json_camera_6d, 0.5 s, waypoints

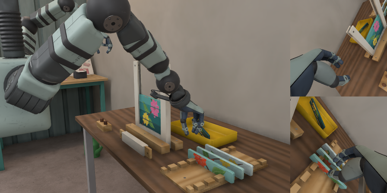R 151 114 827, 3 98 20, 87 -13 47, 19, tips 13 23 104, 20 55 105, 5 55 105, -8 34 55. L -204 -220 1218, 1 98 21, -99 5 -16, 30, tips 13 -18 104, 20 -61 105, 5 -61 105, -8 -34 55. Base. Camera 422, -3 -98 -21
{"right": {"position": [0.151, 0.114, 0.827], "rotation": [-0.486, -0.162, 0.859, 0.873, -0.128, 0.470], "gripper": 0.019, "thumb": [0.013, 0.023, 0.104], "index": [0.020, 0.055, 0.105], "middle": [0.005, 0.055, 0.105], "ring": [-0.008, 0.034, 0.055]}, "left": {"position": [-0.204, -0.220, 1.218], "rotation": [0.167, 0.203, -0.965, -0.986, 0.047, -0.160], "gripper": 0.030, "thumb": [0.013, -0.018, 0.104], "index": [0.020, -0.061, 0.105], "middle": [0.005, -0.061, 0.105], "ring": [-0.008, -0.034, 0.055]}, "base": [0.000, 0.000, 0.000]}

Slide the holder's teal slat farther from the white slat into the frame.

{"right": {"position": [0.207, 0.182, 0.811], "rotation": [-0.479, -0.181, 0.859, 0.877, -0.148, 0.457], "gripper": 0.019, "thumb": [0.013, 0.023, 0.105], "index": [0.019, 0.055, 0.105], "middle": [0.005, 0.055, 0.105], "ring": [-0.008, 0.034, 0.055]}, "left": {"position": [-0.204, -0.220, 1.218], "rotation": [0.161, 0.198, -0.967, -0.987, 0.052, -0.153], "gripper": 0.030, "thumb": [0.013, -0.017, 0.104], "index": [0.020, -0.060, 0.105], "middle": [0.005, -0.060, 0.105], "ring": [-0.008, -0.034, 0.056]}, "base": [0.000, 0.000, 0.000]}
